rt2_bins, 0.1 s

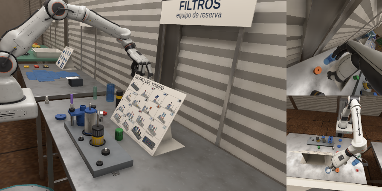R 785 -57 212, -2 -1 -100, 50 -87 0, 66, tips 21 23 176, 34 109 178, 9 110 178, -14 57 94, -30 56 85. Base. Camera 83 -1154 507, 53 79 -29, 84 -53 9

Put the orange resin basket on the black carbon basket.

0 129 130 109 127 129 135 131 128 128 128 128 128 128 128 128 128 128 128 128 128 128 128 128 128 128
